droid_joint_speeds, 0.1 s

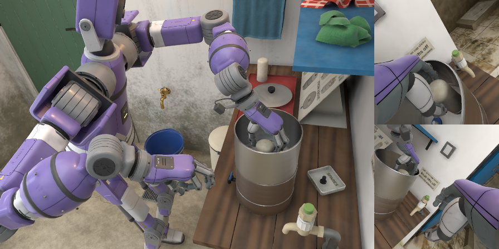R joints 147 108 -113 136 -98 57 -167, 379 -321 349, 29 10 -95, 90 30 31, 52, tips 15 13 124, 24 80 125, 6 81 125, -10 40 66. L joints 111 10 -95 88 62 -70 68, 530 -102 277, 1 1 -100, -96 29 0, 48, tips 14 -15 124, 23 -79 125, 5 -78 125, -10 -43 56. Torso joints 504. Base. Camera 538 -721 921, -26 70 -66, 96 25 -12

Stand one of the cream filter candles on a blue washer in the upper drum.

[0.00, -0.01, -0.01, -0.01, 0.00, -0.01, 0.00, 0.44, -0.001, -0.020, 0.001, 0.000, 0.018, 0.000, 0.002, 0.010, -0.005, 0.000, 0.000, 0.000, 0.00, -0.01, 0.00, -0.01, 0.00, 0.01, -0.01, 0.45, 0.000, 0.010, 0.000, 0.001, -0.014, 0.000, 0.000, -0.015, -0.001, 0.000, 0.000, 0.000, 0.000, 0.000, 0.000, 0.00]
